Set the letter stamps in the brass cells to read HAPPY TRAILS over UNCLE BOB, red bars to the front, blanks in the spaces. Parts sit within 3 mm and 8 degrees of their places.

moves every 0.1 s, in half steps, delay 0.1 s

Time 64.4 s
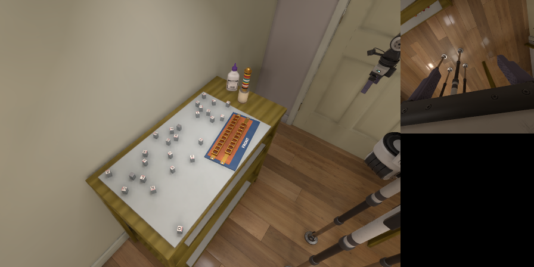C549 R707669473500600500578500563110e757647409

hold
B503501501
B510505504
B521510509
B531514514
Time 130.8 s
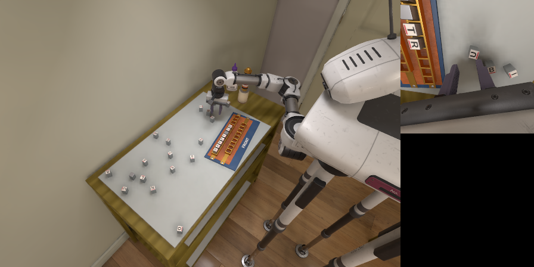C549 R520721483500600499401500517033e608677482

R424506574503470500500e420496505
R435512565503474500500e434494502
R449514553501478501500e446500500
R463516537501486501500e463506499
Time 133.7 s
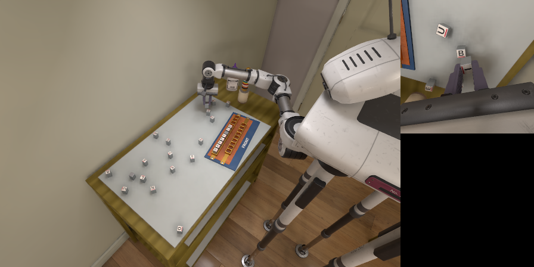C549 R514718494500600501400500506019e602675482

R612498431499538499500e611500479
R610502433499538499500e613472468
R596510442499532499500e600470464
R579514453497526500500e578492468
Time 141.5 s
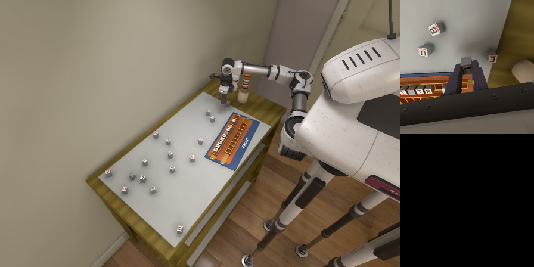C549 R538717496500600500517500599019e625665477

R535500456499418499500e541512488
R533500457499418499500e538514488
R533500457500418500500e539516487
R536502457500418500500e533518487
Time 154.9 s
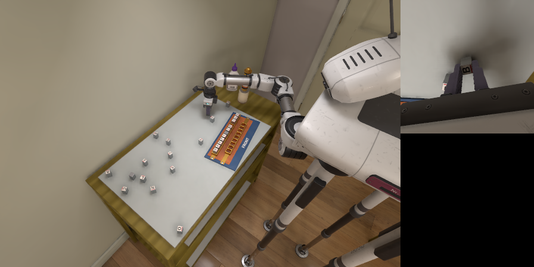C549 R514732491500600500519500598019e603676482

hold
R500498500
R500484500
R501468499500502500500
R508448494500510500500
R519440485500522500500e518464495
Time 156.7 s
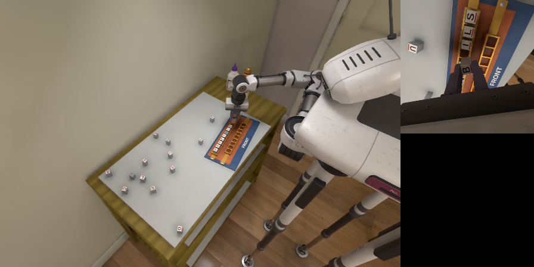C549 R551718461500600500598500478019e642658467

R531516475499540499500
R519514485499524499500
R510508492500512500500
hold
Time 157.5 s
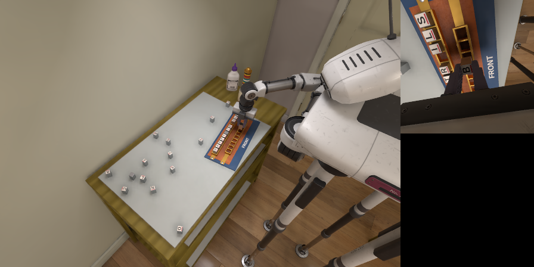C549 R557721456500600500588500453019e646658464

R500522500
R500520500
R500518500
R501518501
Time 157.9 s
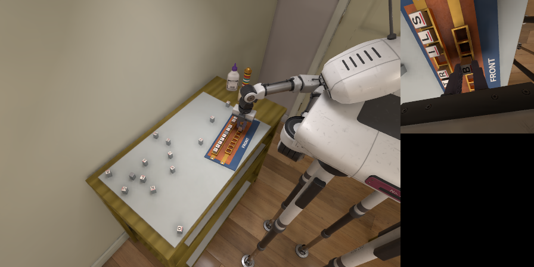C549 R557725456500600500588500453019e646660465

R500516500
R500514500
R500512500
R500508500500502500514
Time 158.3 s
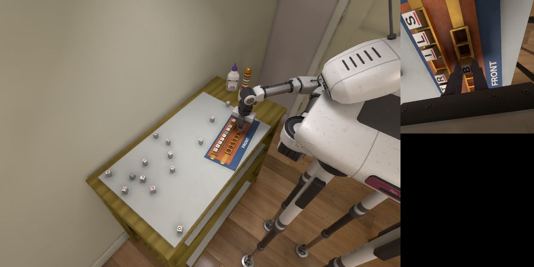C549 R557729456500600500588500453019e646662466

R500504500
R500500500500500500500
Re499494499
hold
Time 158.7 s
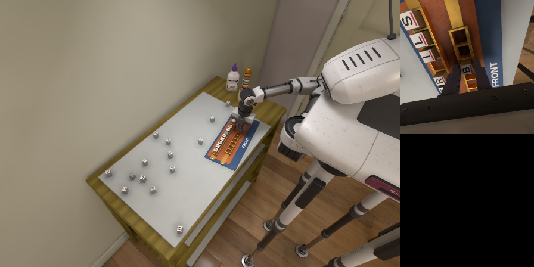C549 R557730456500600500588500452033e646662466

hold
R500498500
R500486500
R499472499500498500500
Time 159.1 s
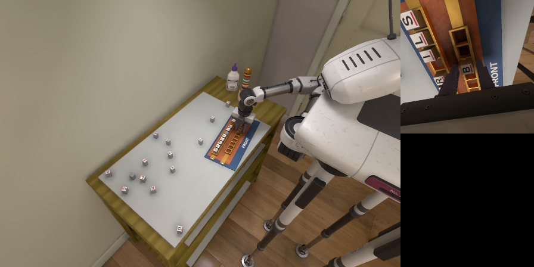C549 R557730456500600500588500452033e646661466

R490464488500490500500
R479468473500478500500
R462478452500460500500
R449486432500444500500e425490537
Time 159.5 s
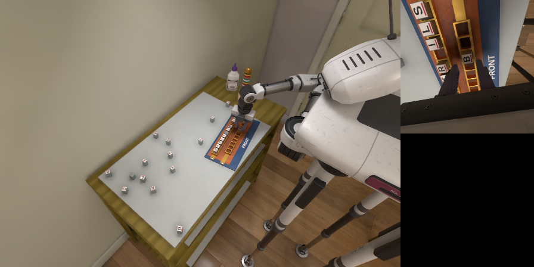C549 R554723452500600500593500463033e640659468

R435492414500430500500e396490546
R429496400500420500500e368498547
R426498394499416499500e352498541
R429500394497416500500e345500524
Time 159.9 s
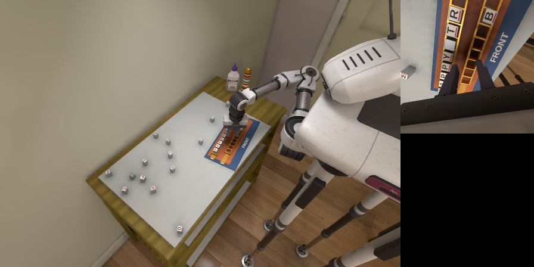C549 R540721433500600501599500517033e613657478

R430500393499416501500
R431500391499414501500
R434500391500414500500
R434500391500416500500e344506463
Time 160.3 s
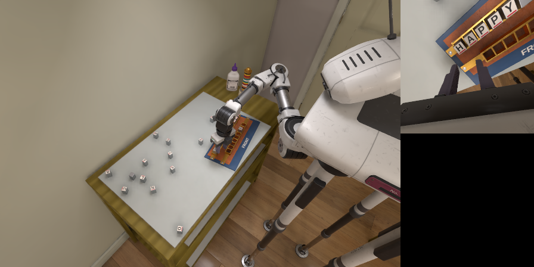C549 R524721409500600500568500573033e577658477

R437500388499416501500e353504447
R440500388499416501500e363510437
R440500388499416501500e372516429
R441500387499416501500e382516419
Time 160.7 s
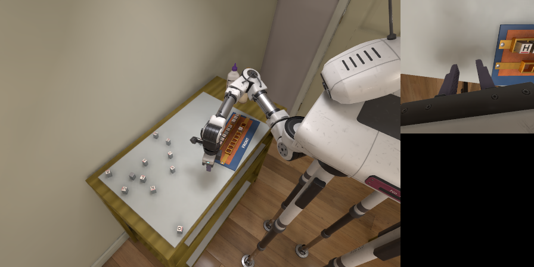C549 R510721386501600500511500599033e547660464

R445500385499416501500e393514410
R445500385500416500500e402516402
R447500383500414503500e413516396
R449500383500414503500e424516393
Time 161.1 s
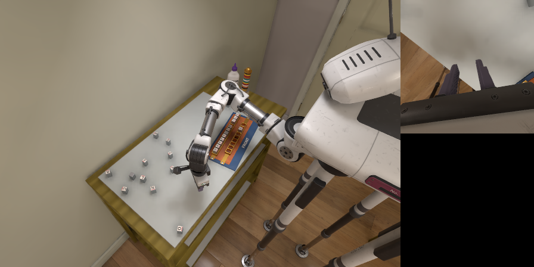C549 R498721361501600500450500587033e525663442

R451502385499416501500e436516392
R452504386499418501500e446518391
R460510398499428501500e459518400
R469514418499442501500e471518416
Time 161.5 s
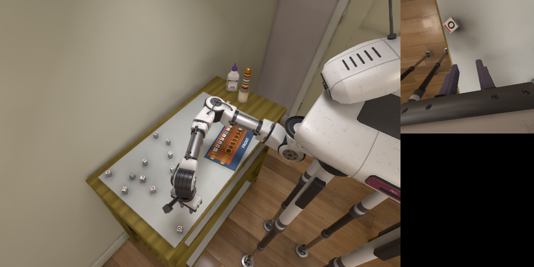C549 R487722336500600500409500541033e512667419

R478516444499460501500e483514447
R486514468499476501500
R494508486499488501500
R497502497
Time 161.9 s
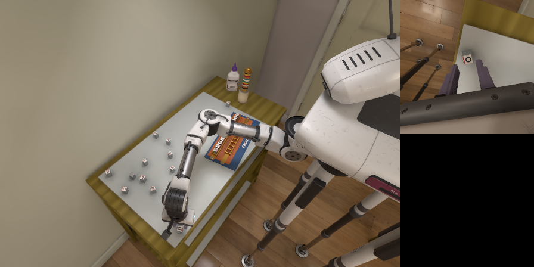C549 R483725325500600500401500515033e510670410

hold
hold
R500510500
R500520500
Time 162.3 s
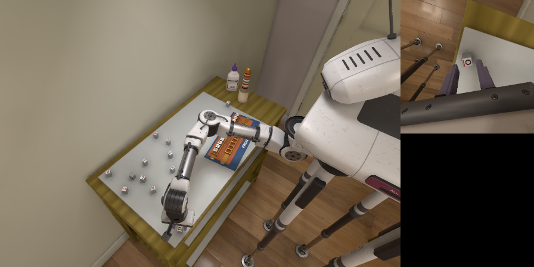C549 R483726325500600499401500514033e510670411

R500526500
R499526501
R499520501
R500514500500500500467
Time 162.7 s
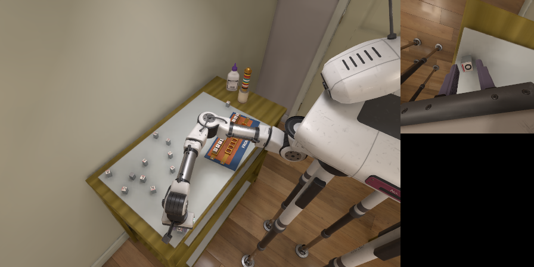C549 R483731325500600499401500514033e509672411

R500508500
hold
hold
hold
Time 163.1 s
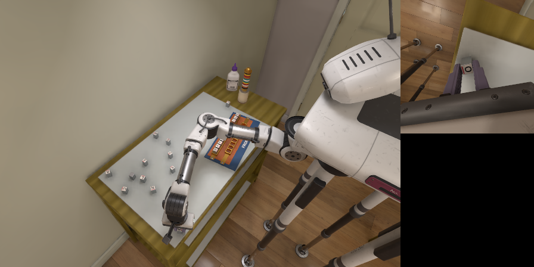C549 R483732325500600499401500514020e509674411

hold
R500496500
R500484500
R500468503
R505448515e506468511
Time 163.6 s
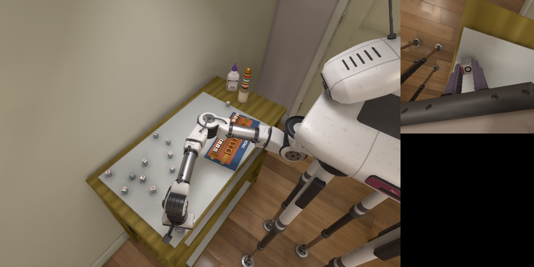C549 R483731325500600499401500514019e509673411

R513440531501502499500e511462526
R521450554500504500500e518472552
R529470575500506500500e526482575
R538484595500508500500e535492592
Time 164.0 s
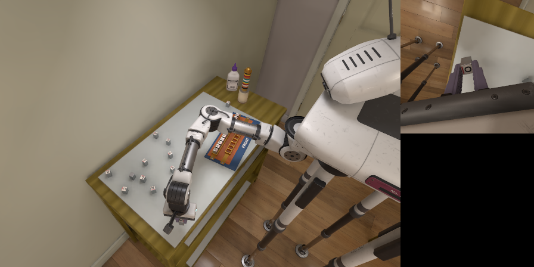C549 R486719334499600500401500516019e514666422

R545492608501508499500e546498601
R548496614501508499500e557500606
R549498612501506499500e566504606
R550498611500506497500e574506600
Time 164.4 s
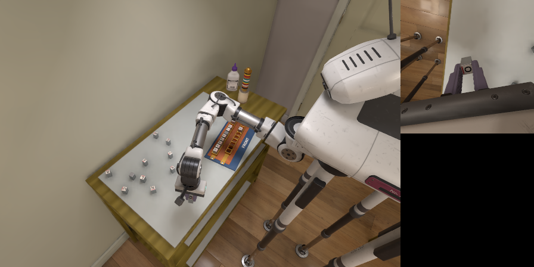C549 R496717357499600500402499522019e526666445

R553500611500508497500e584510598
R553500611501508499500e593508593
R554500609501508499500e603510589
R556500608500508500500e613518581
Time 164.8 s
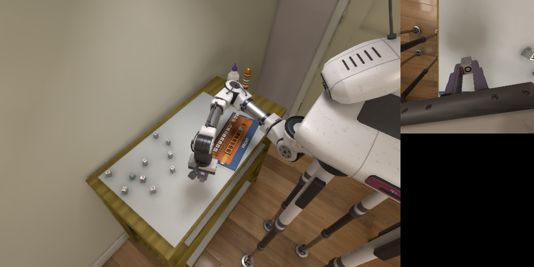C549 R508717381500600500404500527019e546668465

R557500606500508500500e622520574
R559500608501508499500e627518559
R560500606501508499500e637522552
R561500605501508499500e645514540
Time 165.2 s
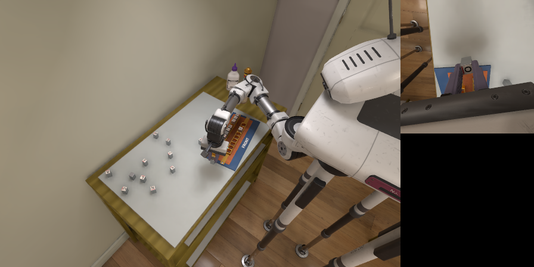C549 R521717404499600500406500533019e574673479

R563500606501508499500e657490524
R564500605500506500500e660496508
R566500603500506500500e654510494
R566500603501508499500e651496480
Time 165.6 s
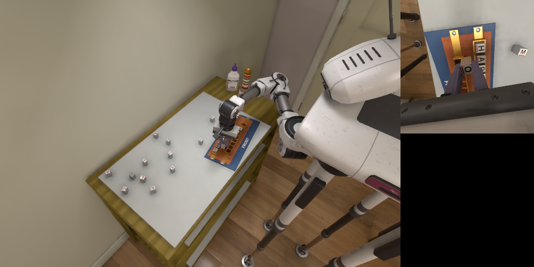C549 R535717426499600500408500538019e609673481

R567500602501508499500e643494468
R571502600501508499500e634512460
R571504597500508500500e621496448
R560510585500508500500e597490450
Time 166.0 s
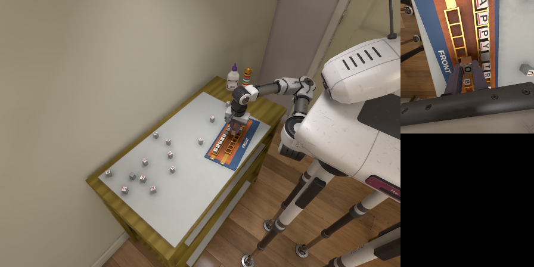C549 R550718448500600499410500544019e638673472

R550514567501506499500e568500462
R533516547
R520514529503502500500
R509508514
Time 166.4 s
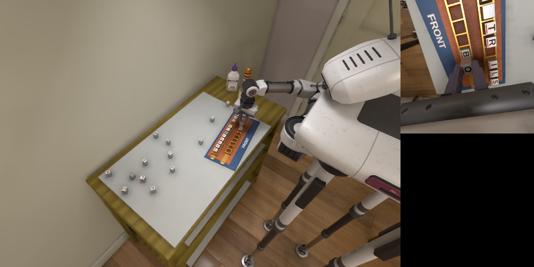C549 R560720461500600500412500547019e649675466

R503502503500500500500
hold
hold
R500508500
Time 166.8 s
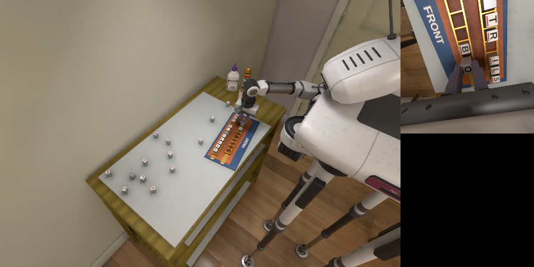C549 R561721462500600500412500547019e649675466

R500518500
R500524500
R500522500
R500518500
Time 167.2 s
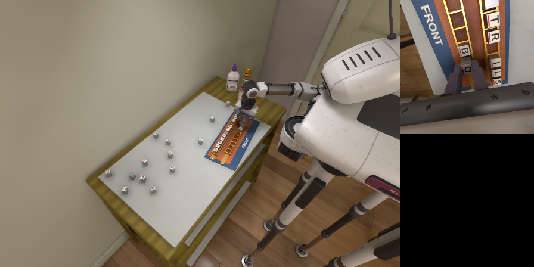C549 R561725462500600500412500547019e650678466

R500518500
R500516500
R500514500
R500510500
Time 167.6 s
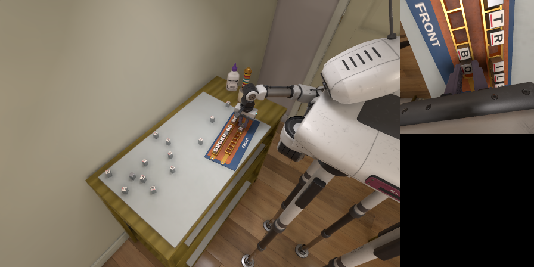C549 R561728462500600500412500547019e650680466

R500508500500500500514
hold
hold
hold
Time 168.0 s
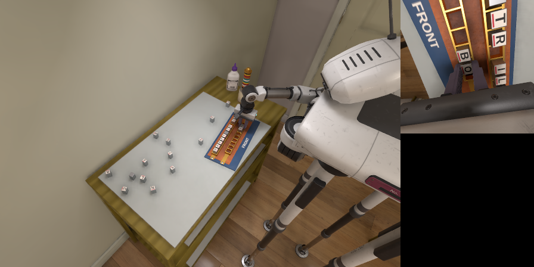C549 R561730462500600500412500547019e650681466

hold
hold
R500498500
R500484500e497484500
R497470500500502500500
